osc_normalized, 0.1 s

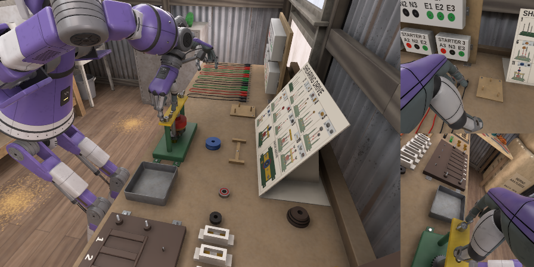R 472 -81 168, 0 0 -100, -30 -95 0, 33, tips 15 14 124, 17 80 126, 6 43 74, -10 40 66. L 531 329 177, 26 -51 -82, -88 -47 0, 43, tips 15 -7 124, 15 -86 125, 7 -44 74, -10 -40 66. Base. Camera 694 -679 529, -16 80 -58, 98 19 0

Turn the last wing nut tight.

[-0.008, 0.010, -0.001, 0.000, 0.000, 0.000, 0.29, 0.000, 0.000, 0.000, 0.000, 0.000, 0.000, 0.000, 0.000, 0.000, 0.000, 0.000, 0.000, 0.000, 0.000, 0.000, 0.000, 0.000, 0.000, 0.10, 0.000, 0.000, 0.000, 0.000, 0.000, 0.000, 0.000, 0.000, 0.000, 0.000, 0.000, 0.000, 0.000, 0.000, 0.000]
